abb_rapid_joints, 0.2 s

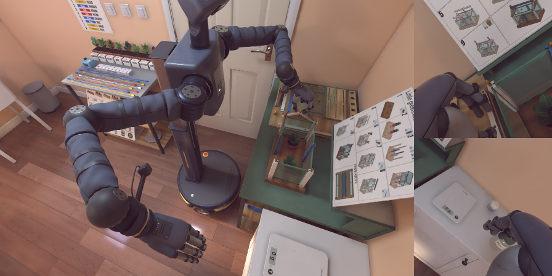R joints 75 144 -74 105 127 -65 -42, 161 -620 359, 0 0 -100, 100 0 0, 96, tips 15 -12 123, 21 106 124, 4 106 125, -13 107 122, -28 104 102. L joints 80 37 -90 123 40 -82 84, 499 70 214, 7 -4 -100, -99 9 -7, 20, tips 15 -29 124, 24 -65 125, 6 -64 125, -10 -40 66, -21 -40 59. Torso joints 776. Base. Camera 299 -697 913, -22 57 -79, 96 27 -8
T_ROB_R: MoveAbsJ [75.5,144.4,-73.7,104.9,127.0,-65.4,-41.8], vmax, fine, tool0;
T_ROB_R: g_MoveTo 96.0;
T_ROB_R: Set_thumb [15.0,-12.1,123.0];
T_ROB_R: Set_index [21.1,105.7,124.2];
T_ROB_R: Set_middle [4.0,106.4,125.3];
T_ROB_R: Set_ring [-12.5,106.7,121.6];
T_ROB_R: Set_little [-28.2,104.4,102.2];
T_ROB_L: MoveAbsJ [79.7,37.4,-89.6,122.8,39.6,-81.7,84.2], vmax, fine, tool0;
T_ROB_L: g_MoveTo 19.9;
T_ROB_L: Set_thumb [15.2,-29.5,124.3];
T_ROB_L: Set_index [23.6,-64.5,125.4];
T_ROB_L: Set_middle [6.3,-64.3,125.2];
T_ROB_L: Set_ring [-10.1,-40.4,66.3];
T_ROB_L: Set_little [-21.3,-39.7,59.0];
Set_torso [775.6];
Set_base [0.0,0.0,0.0];

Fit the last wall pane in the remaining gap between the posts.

T_ROB_R: MoveAbsJ [75.6,144.3,-74.0,105.0,126.9,-65.2,-41.8], vmax, fine, tool0;
T_ROB_R: Set_thumb [14.9,-12.0,123.1];
T_ROB_R: Set_index [21.1,105.6,124.3];
T_ROB_R: Set_ring [-12.6,106.7,121.6];
T_ROB_L: MoveAbsJ [79.9,43.9,-89.0,118.7,41.7,-73.4,76.5], vmax, fine, tool0;
T_ROB_L: Set_thumb [15.3,-29.6,124.3];
T_ROB_L: Set_index [23.6,-64.6,125.3];
T_ROB_L: Set_middle [6.3,-63.9,125.2];
T_ROB_L: Set_ring [-10.1,-40.7,65.9];
T_ROB_L: Set_little [-21.5,-38.7,60.0];
Set_torso [777.0];
